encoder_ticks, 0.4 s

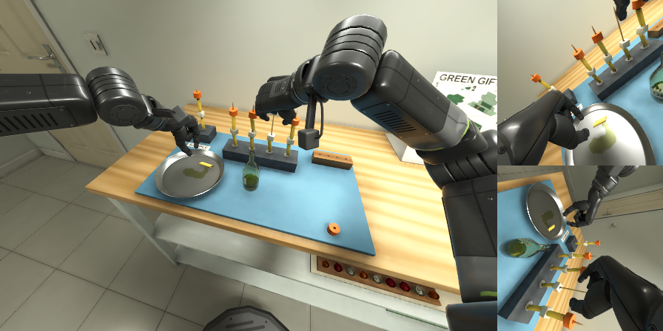R joints 102 42 -61 116 64 -85 -5, 536 -137 196, 55 -32 -77, 50 87 -1, 20, tips 15 22 125, 15 71 126, 7 44 71, -10 41 64, -22 39 58. L joints 132 38 -115 103 88 -46 43, 561 92 103, 5 -6 -100, -89 46 -7, 9, tips 15 -30 125, 15 -63 126, 6 -44 74, -10 -40 66, -22 -39 59. Torso joints 183. Base. Head -8 35. Camera 163 -12 408, 71 -11 -70, -14 -99 2
3212,2525,1356,3364,2781,1080,1995,20,15,22,125,15,71,126,7,44,71,-10,41,64,-22,39,58,3546,2475,738,3223,3047,1519,2541,9,15,-30,125,15,-63,126,6,-44,74,-10,-40,66,-22,-39,59,183,0,0,2048,1958,2446

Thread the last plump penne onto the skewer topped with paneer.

3157,2634,1415,3388,3017,1090,1946,20,15,22,125,15,71,125,6,44,74,-10,40,65,-21,39,59,3478,2420,750,3148,3100,1531,2467,8,15,-30,125,15,-63,126,6,-44,74,-10,-40,65,-21,-39,59,183,0,0,2048,1958,2446
